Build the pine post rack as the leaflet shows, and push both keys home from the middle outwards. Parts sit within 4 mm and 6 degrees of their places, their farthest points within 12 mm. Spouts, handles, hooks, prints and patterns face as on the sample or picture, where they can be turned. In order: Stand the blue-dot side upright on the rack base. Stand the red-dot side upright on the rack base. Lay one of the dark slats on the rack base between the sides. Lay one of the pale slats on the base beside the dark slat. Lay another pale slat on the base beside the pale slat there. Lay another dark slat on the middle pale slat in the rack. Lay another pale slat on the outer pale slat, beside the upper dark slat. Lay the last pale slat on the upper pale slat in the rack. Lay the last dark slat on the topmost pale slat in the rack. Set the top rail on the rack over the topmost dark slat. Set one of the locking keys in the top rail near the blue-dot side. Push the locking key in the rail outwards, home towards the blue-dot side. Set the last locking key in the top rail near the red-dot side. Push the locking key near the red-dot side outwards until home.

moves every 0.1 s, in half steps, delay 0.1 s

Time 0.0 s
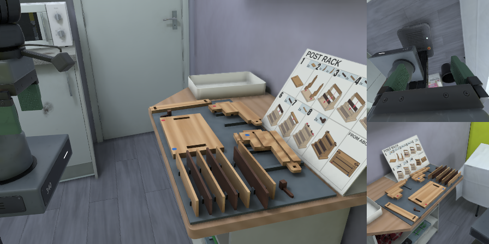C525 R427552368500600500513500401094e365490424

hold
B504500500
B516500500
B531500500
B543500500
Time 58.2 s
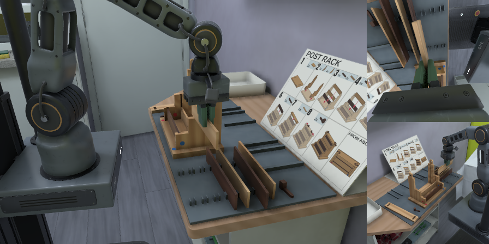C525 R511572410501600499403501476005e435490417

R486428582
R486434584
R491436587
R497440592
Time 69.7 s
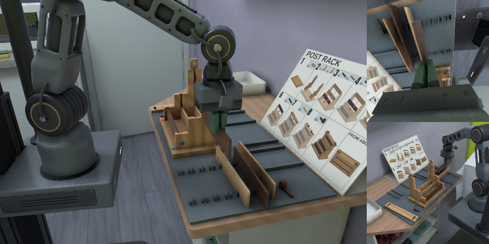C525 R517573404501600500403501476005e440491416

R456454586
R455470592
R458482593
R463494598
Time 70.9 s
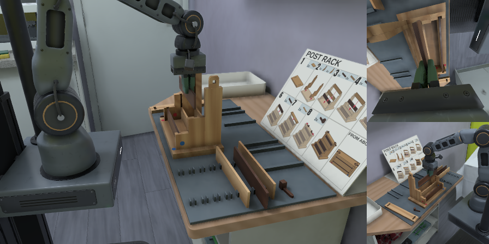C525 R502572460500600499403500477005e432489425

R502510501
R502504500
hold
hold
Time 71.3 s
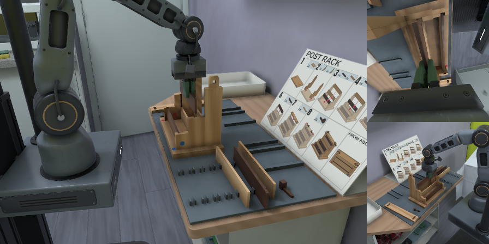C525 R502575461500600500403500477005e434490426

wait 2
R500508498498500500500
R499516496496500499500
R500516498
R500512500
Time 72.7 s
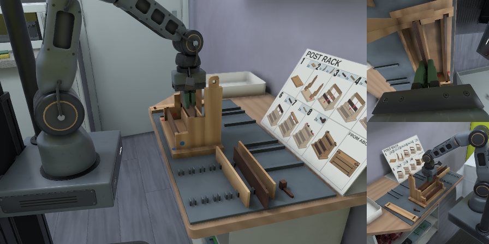C525 R502585460501600498403500477005e437491428

R500528500
R500520500
R500510498
R500506498
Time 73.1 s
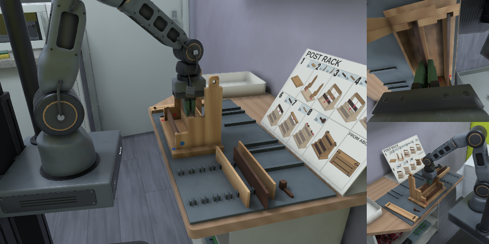C525 R502589460501600499403500477005e440492429

hold
hold
R500504498498500500517
hold
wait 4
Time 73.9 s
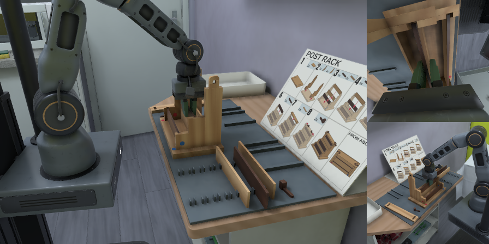C525 R502590460500600498403500477017e440492429

hold
hold
R500474500
R497450497
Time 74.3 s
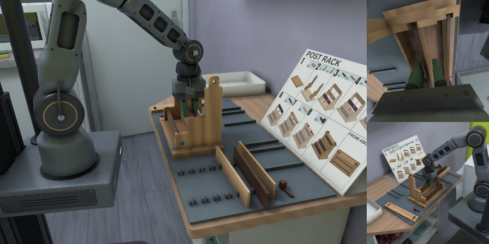C525 R502590460500600498403500477022e440492429

R482448478
R466460455
R458474432
R458488418
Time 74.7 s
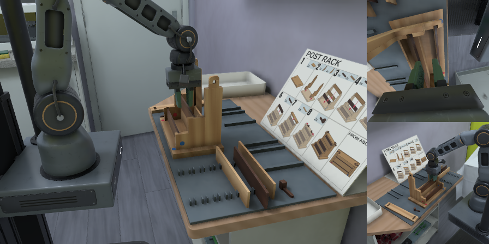C525 R497579453501600498403500477022e431489424

R470498408
R484504403
R500510401500498502500
R517516403
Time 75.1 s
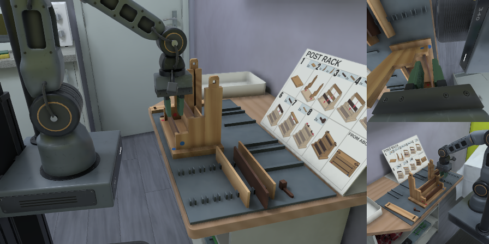C525 R492579433501600499403500477022e420488419

R537520410500500500500
R551520415
R563522424
R571524432
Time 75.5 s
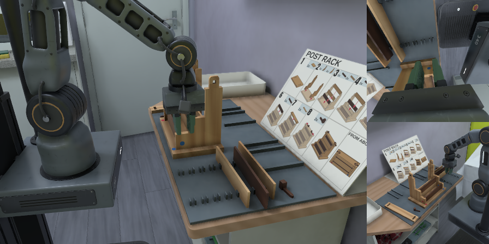C525 R500583413500600500403500476022e427488418

R580528440
R582528448
R586532457500498500500
R582536465
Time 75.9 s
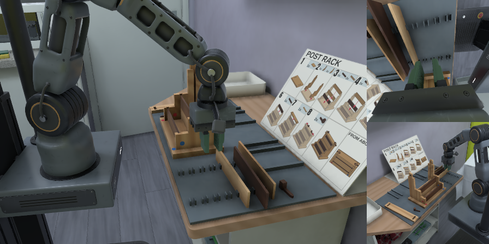C525 R517588401500600500403500476022e445493414

R558540477
R532538490500500498500
R516524496
R508510498
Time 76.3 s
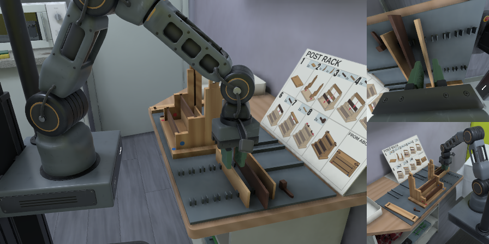C525 R528596397500600500403500476022e459499411

R502504500
hold
hold
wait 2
R500516500
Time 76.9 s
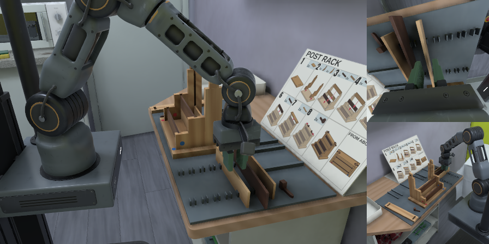C525 R529597397500600500403500476022e460500411

R500532500
R502536501
R500532502
R500520500
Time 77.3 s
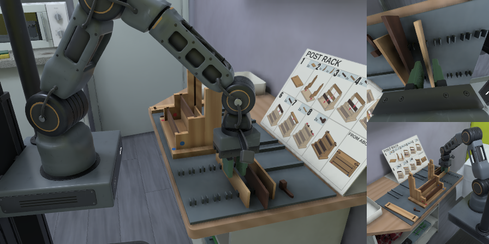C525 R529602397500600500403500476022e463502410

hold
hold
hold
R500500500500500500478
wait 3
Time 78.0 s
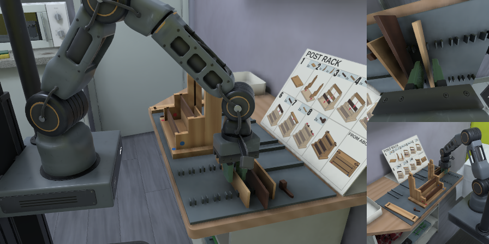C525 R529605397500600500403500476022e464503410

hold
hold
hold
hold
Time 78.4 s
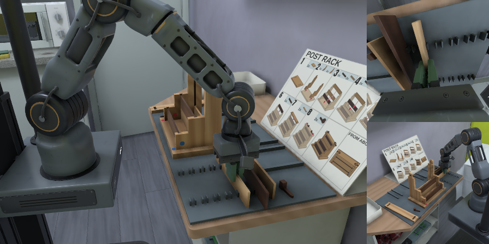C525 R529605397500600500403500476006e464503410

hold
hold
R500472500
R500444500
R498420500
